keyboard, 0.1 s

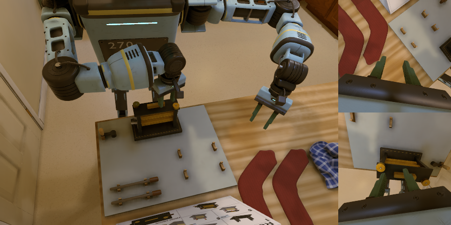R 20 669 551, -4 100 3, -83 -2 -56, 43. L 365 693 482, -26 91 -33, -80 0 61, 44. Base. Camera 872, 4 80 60, 100 -4 0

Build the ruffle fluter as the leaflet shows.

R> a23 f1 s5 i1 q3 j1
